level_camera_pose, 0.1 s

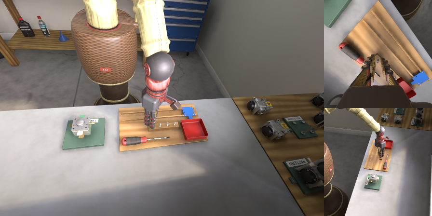R 27 532 354, 0 100 0, 49 0 87, 18. Camera 601, 10 77 63, 99 -13 0
R507633339500600500549500587018

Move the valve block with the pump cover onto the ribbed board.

R505625338500600500545500589018
